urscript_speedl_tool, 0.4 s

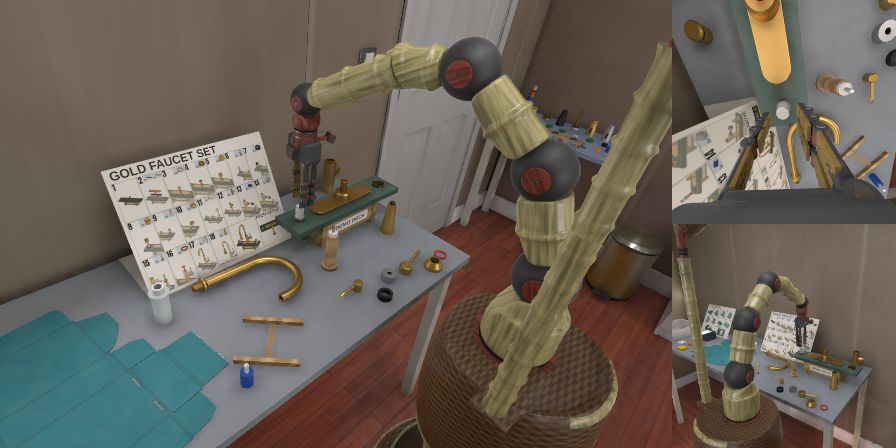R -39 628 1025, 0 100 1, 59 1 -81, 41. Base. Camera 818, 5 57 82, 100 -9 0

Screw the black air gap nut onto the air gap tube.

speedl(in_tool([0.079, 0.147, -0.033, -0.01, 0.00, -0.03]), a=5)
rq_move(142)
set_base([0.000, 0.000, 0.000])
